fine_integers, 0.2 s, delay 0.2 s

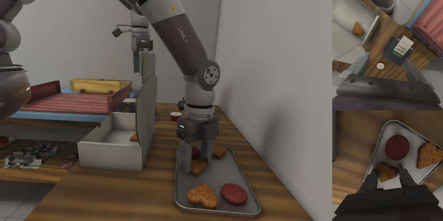R 553 -198 19, 1 -5 -100, 99 17 0, 56. L 498 168 212, 0 0 -100, 0 100 0, 94. Base. Camera 326 -541 284, 36 88 -30, 93 -36 4
55261,-19773,1878,19966,23755,-526,5595,49815,16775,21155,0,-31397,-5,9400,0,0,0

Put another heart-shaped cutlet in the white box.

55252,-19808,2619,19971,23760,-533,5295,49855,16773,21131,0,-31392,-7,9400,-5,18,0
